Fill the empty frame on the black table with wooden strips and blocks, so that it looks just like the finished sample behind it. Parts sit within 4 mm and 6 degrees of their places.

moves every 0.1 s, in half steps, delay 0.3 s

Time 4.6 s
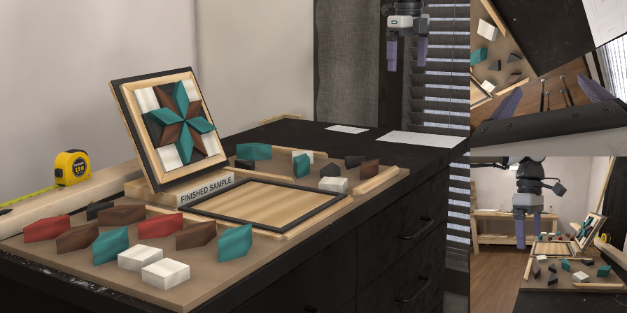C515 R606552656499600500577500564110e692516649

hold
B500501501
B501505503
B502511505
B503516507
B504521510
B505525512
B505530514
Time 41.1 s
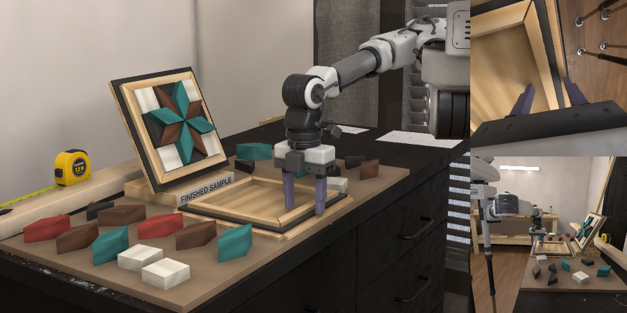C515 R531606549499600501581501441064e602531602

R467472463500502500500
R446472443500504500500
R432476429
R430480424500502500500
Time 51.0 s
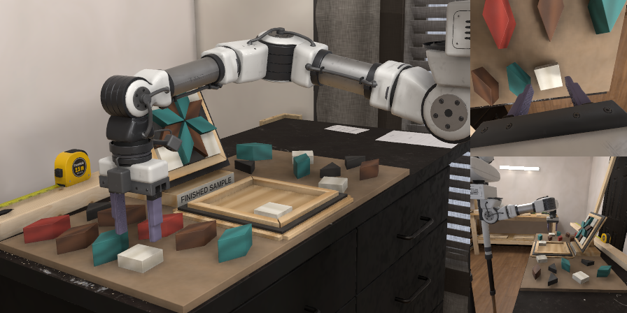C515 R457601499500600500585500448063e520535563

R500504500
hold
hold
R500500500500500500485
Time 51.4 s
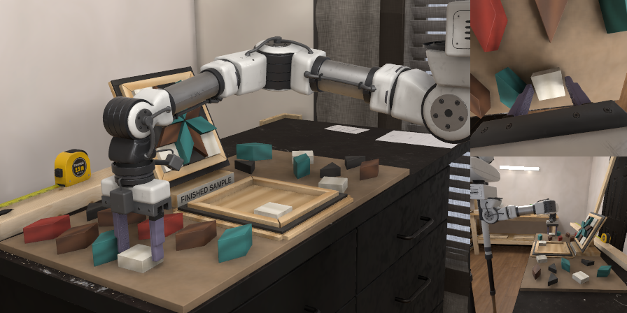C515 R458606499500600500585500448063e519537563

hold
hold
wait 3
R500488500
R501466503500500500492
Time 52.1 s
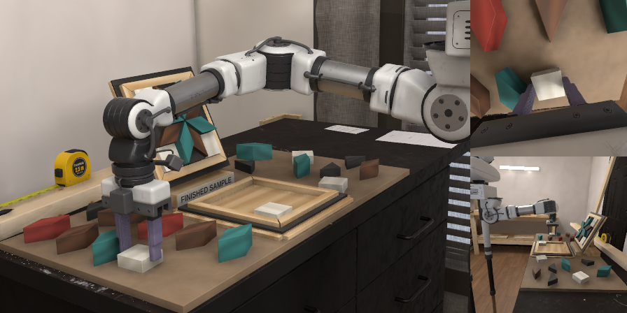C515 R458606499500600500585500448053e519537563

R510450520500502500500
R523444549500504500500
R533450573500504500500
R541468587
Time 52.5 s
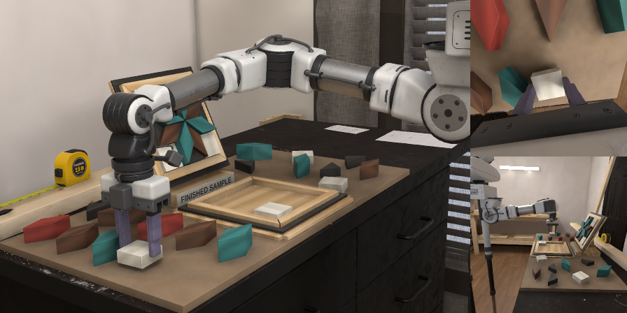C515 R458602500500600500585500448053e521534565

R545484593501502498500
R545494595501504498500
R545500595
R545504595
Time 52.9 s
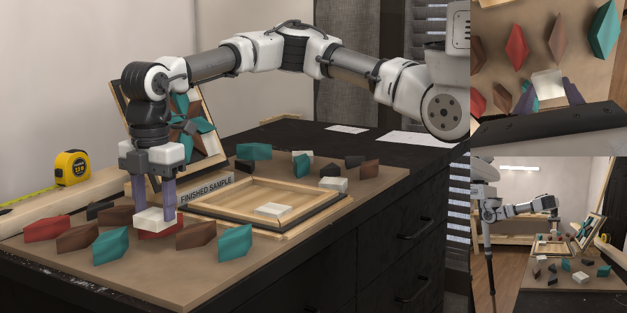C515 R466593516499600500584500446053e534529578

R545508595500502500500
R545510595
R545512595501504498500
R543516594501504498500e576518538
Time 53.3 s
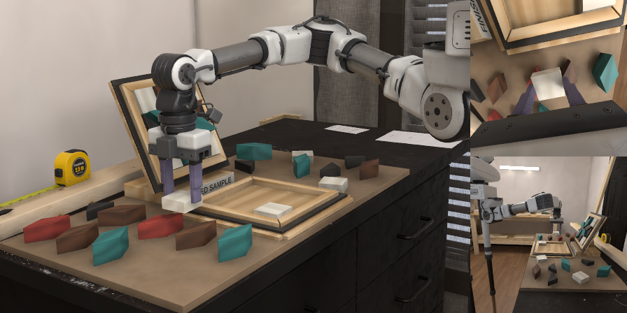C515 R476593537500600500583500444053e550528590

R539518582500504500500e568520531
R531518562e552514521
R518512538e530506511
R507506515501502498500e511502504
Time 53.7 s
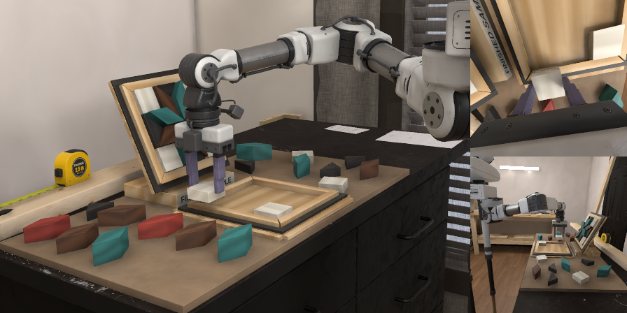C515 R485596557500600500582500442053e567532598

Re502500501
hold
hold
R499510497
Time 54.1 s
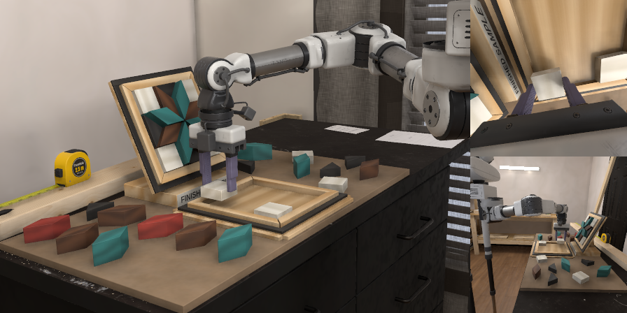C515 R489598564500600500581500441053e571533600

R499522497501500503500
R496524499
R494518500
R494512498
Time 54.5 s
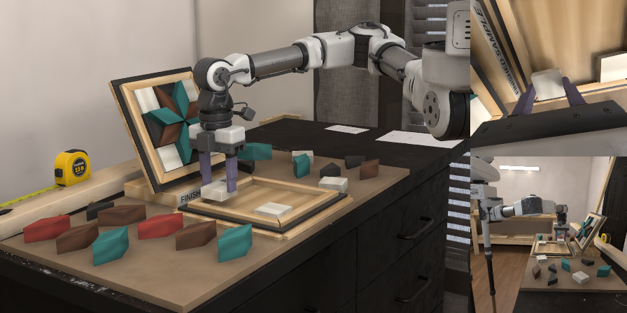C515 R489600563500600500581500441053e570533600

R498510499
hold
hold
hold
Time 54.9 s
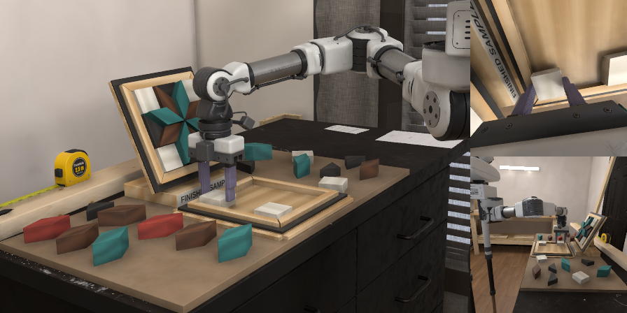C515 R488603563499600501581501441053e569535600

R500500500500500500515
hold
hold
hold
hold
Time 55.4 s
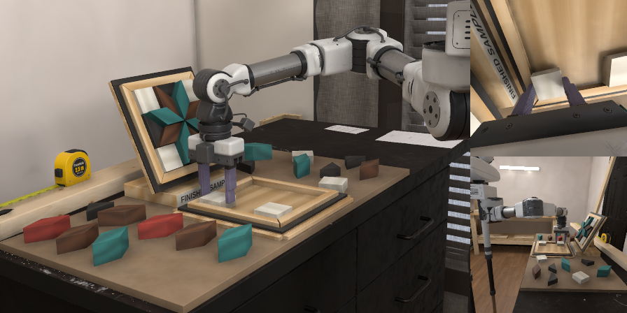C515 R488604563499600501581501441054e569535600

hold
R504492506500496500500
R509476516498490499500
R522466540498486499500
R538468571500482500500
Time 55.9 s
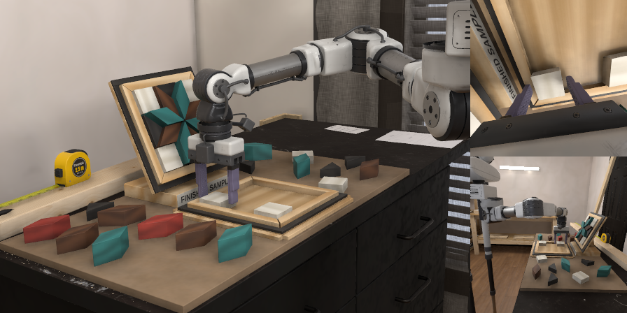C515 R488604563499600501581501441068e570535600

R550476592500482500500
R554484598500484500500
R554490598500486500500
R554492598501486498500
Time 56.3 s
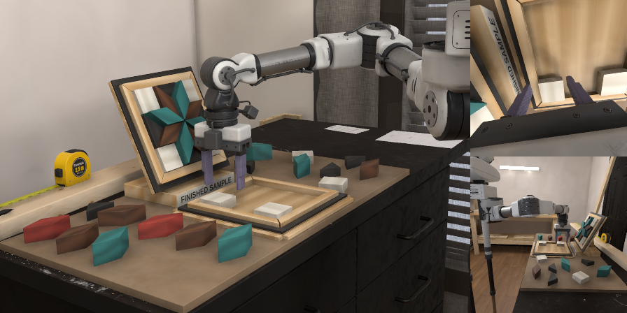C515 R494597575499600500587501451068e582533602

R554492598501488498500
R554494598501488498500
R552498597500488500500
R552498597500488500500
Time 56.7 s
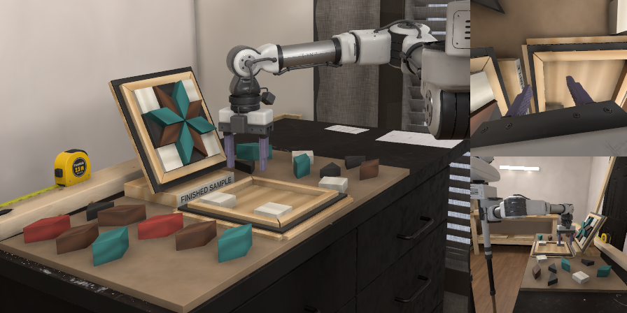C515 R506595596499600500592501461068e598534603

R554498598500490500500
R554500598501490498500
R554502598501488498500
R554504598500486500500
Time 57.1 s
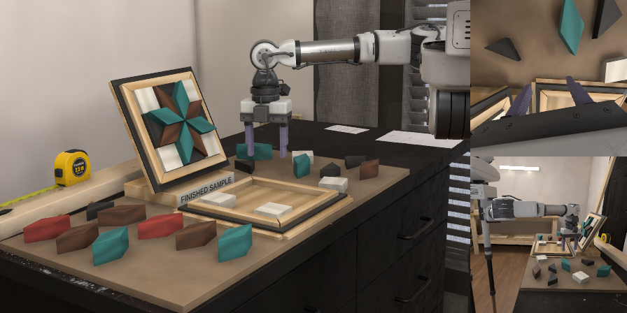C515 R518594617499600500595500469068e608536602

R554506598500484500500
R554508598501484498500
R546510585501482498500
R533512563502480501500
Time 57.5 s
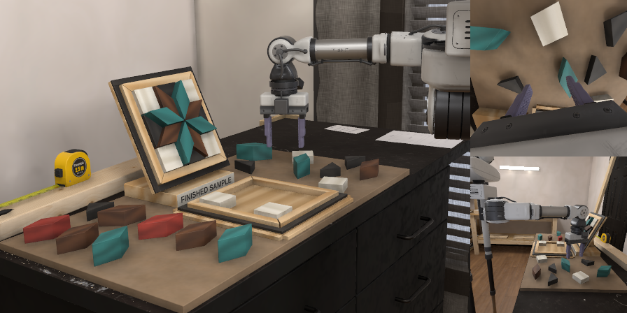C515 R530595639500600499598500478068e612538602

R519510536502484501500
R508506513
R499502502
hold
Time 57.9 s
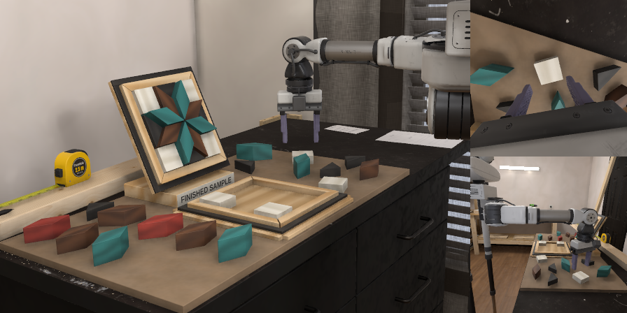C515 R539597655500600499600500492068e612540602

hold
R500524500
R500546500
R500544500
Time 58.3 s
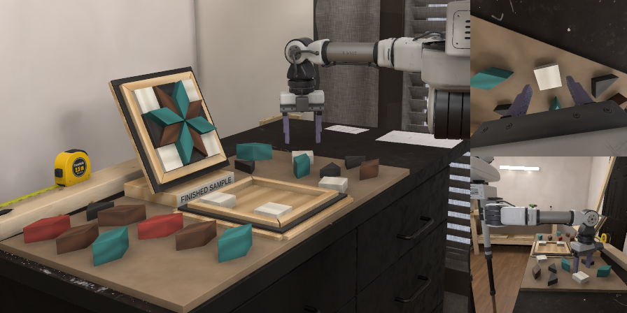C515 R540598656500600500600500493068e612540602

R500528500
hold
R500504500
hold
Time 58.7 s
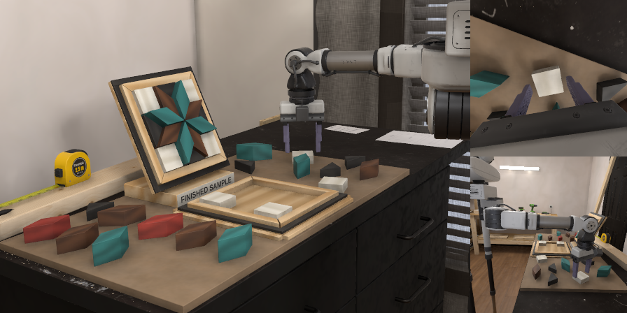C515 R540605656500600500600500493068e612544603

hold
R500500500500500500480
hold
hold
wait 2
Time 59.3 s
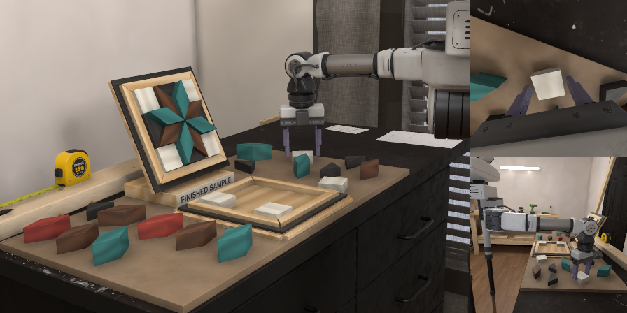C515 R540606656500600500600500493068e612545603

hold
R500496500500502500492
R499476497500504500500
R495454490500508500500
R483438464500516500500
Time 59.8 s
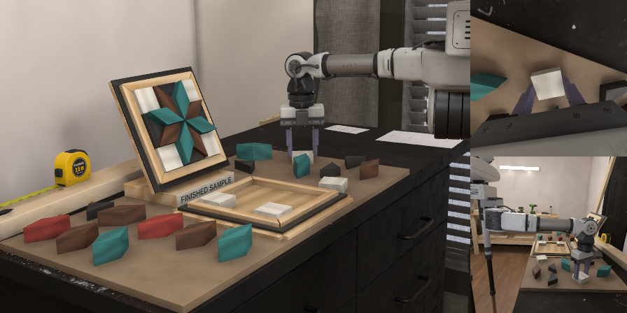C515 R540606656500600500600500493053e612545603

R469434438500522500500
R460448416500522500500
R455470405500520500500
R453488400498518499500
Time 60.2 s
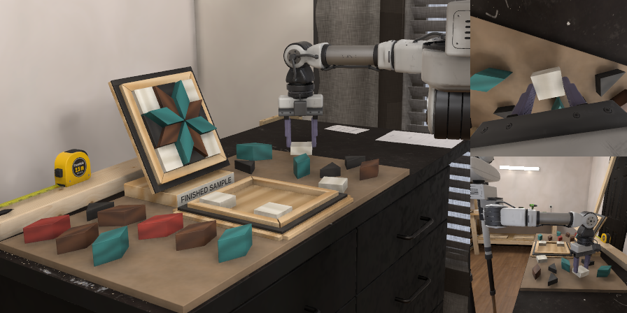C515 R537596650500600500599500484053e613538602

R451498400498518499500
R452506398500516500500
R453510398499516502500
R453514400499518502500
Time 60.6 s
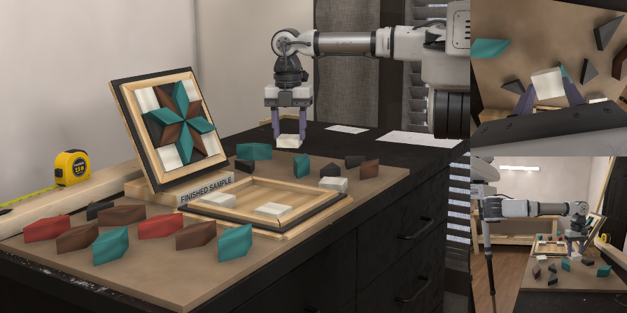C515 R527590630501600500595499469053e611533601

R453518400498518499500
R455524401498520499500
R457526406500522500500
R467520431500522500500
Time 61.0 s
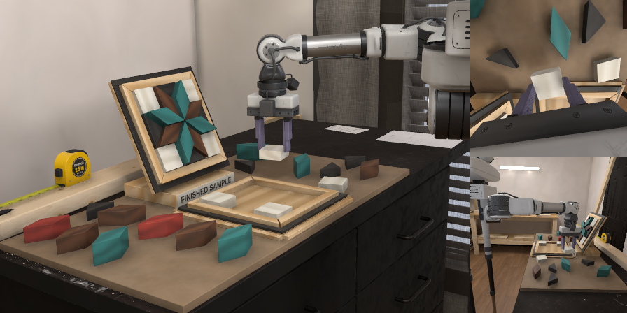C515 R517593608500600500590500457053e605532602

R480514461499520502500
R493508485499512502500
hold
R500500500
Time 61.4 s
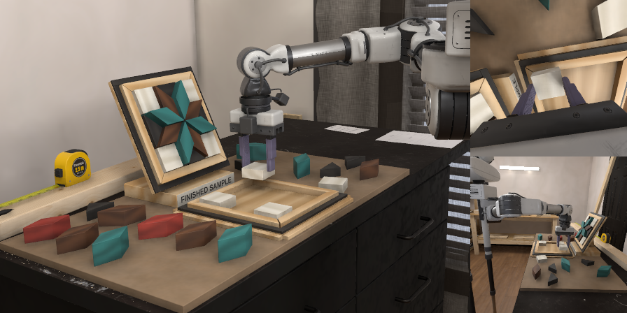C515 R508597591501600500583499444053e596532603

hold
R500502500
R500512500
R499522502
R499522504
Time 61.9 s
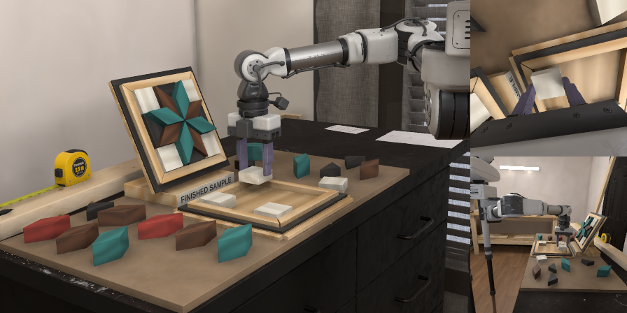C515 R508598590500600500581500441053e596532603

R500518506
R501514504
R499510502
R500506500
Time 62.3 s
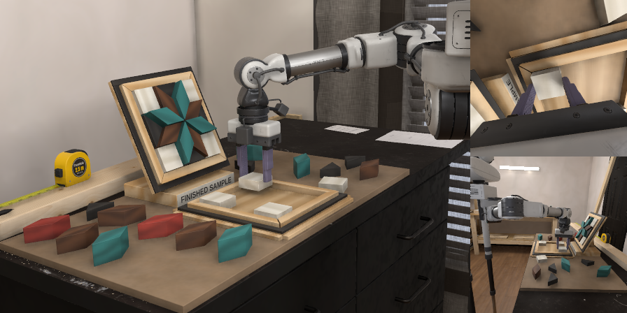C515 R508603590500600500581500441053e596534603

hold
hold
R500502500500500500515
hold
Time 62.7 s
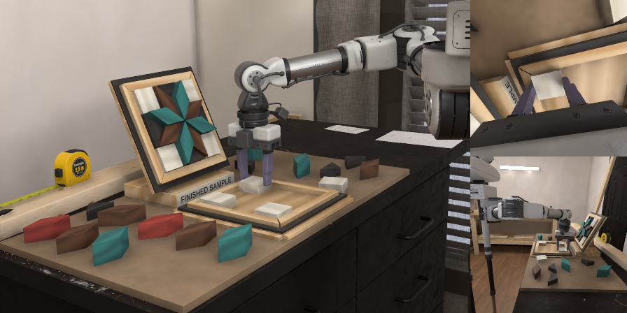C515 R508604591500600500581500441053e596535603

hold
hold
hold
hold
R502496501500498500500
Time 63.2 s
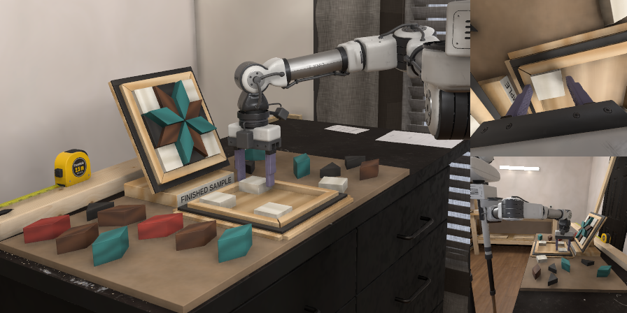C515 R508604591500600500581500441068e596535603

R508480501500494500500
R523464502500490500500
R558462504500488500500
R591468507500486500500e594492487
R608480507499484502500
